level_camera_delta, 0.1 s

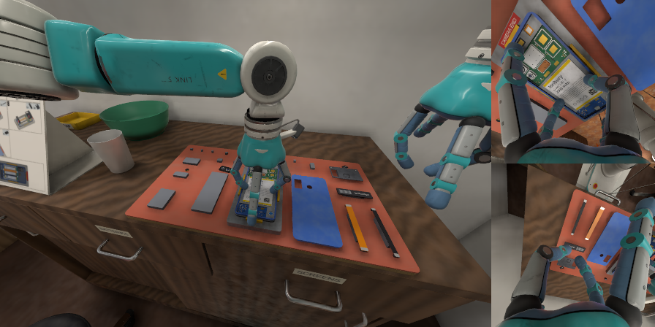R 254 144 189, -1 100 1, -81 -1 59, 12, tips 0 -13 123, 96 0 109, 0 12 123, -96 0 109. L 28 247 246, 0 100 0, 98 0 -20, 44, tips 0 29 122, 85 0 117, 0 -28 122, -85 0 117. Base. Camera 291, 0 60 80, 100 0 0

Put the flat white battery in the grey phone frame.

R500500500500500500501t500501499i501500499m500500500r500500500 L499497500500500500512t500506501i511500492m500493501r490500492
